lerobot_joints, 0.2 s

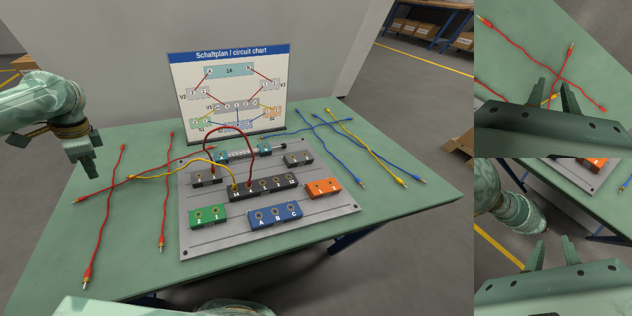R joints 118 128 -94 134 152 -117 -19, 214 -418 180, 15 41 -90, 94 -34 1, 34. L joints 82 75 -74 106 133 -133 35, 396 443 127, -17 16 -97, 70 71 -1, 32. Torso joints 342. Base. Head 6 47. Camera 143 8 498, 67 7 -74, 11 -99 0
{"right_j1.pos": 118.2, "right_j2.pos": 127.6, "right_j3.pos": -94.4, "right_j4.pos": 134.0, "right_j5.pos": 151.6, "right_j6.pos": -117.3, "right_j7.pos": -19.4, "right_grip.pos": 31, "left_j1.pos": 81.5, "left_j2.pos": 74.6, "left_j3.pos": -74.3, "left_j4.pos": 106.4, "left_j5.pos": 132.9, "left_j6.pos": -133.3, "left_j7.pos": 35.3, "left_grip.pos": 29, "t1.pos": 342.1, "forward.pos": 0.0, "left.pos": 0.0, "turn_left.pos": 0.0, "pan.pos": 6.1, "tilt.pos": 47.3}

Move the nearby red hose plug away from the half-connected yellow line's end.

{"right_j1.pos": 118.1, "right_j2.pos": 127.6, "right_j3.pos": -94.4, "right_j4.pos": 134.1, "right_j5.pos": 151.6, "right_j6.pos": -117.3, "right_j7.pos": -19.4, "right_grip.pos": 31, "left_j1.pos": 76.4, "left_j2.pos": 79.2, "left_j3.pos": -72.9, "left_j4.pos": 105.2, "left_j5.pos": 126.2, "left_j6.pos": -129.3, "left_j7.pos": 22.8, "left_grip.pos": 29, "t1.pos": 342.1, "forward.pos": 0.1, "left.pos": 0.0, "turn_left.pos": 0.0, "pan.pos": 6.1, "tilt.pos": 47.3}
